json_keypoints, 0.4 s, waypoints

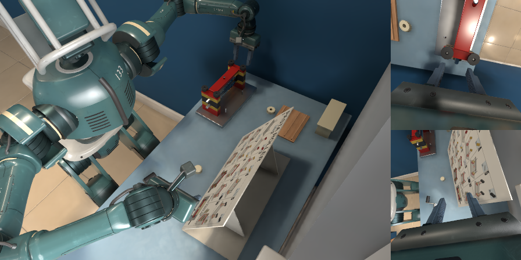R 457 -90 278, -7 57 -82, 100 5 -5, 50. L 246 557 138, -1 -10 -99, -100 3 0, 50. Base. Camera 695 -306 950, -39 46 -80, 81 58 -7
{"right": {"points": [465.7, -158.2, 376.8, 422.3, -92.0, 280.0, 492.5, -88.7, 276.3]}, "left": {"points": [246.5, 569.0, 257.6, 210.6, 558.1, 138.4, 280.7, 555.8, 138.1]}, "base": [0.0, 0.0, 0.000]}

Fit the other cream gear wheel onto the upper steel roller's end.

{"right": {"points": [465.8, -158.3, 376.8, 422.5, -92.1, 279.9, 492.7, -88.8, 276.3]}, "left": {"points": [285.6, 553.1, 292.0, 245.0, 530.9, 175.9, 308.3, 560.3, 169.3]}, "base": [0.0, -0.2, 0.000]}
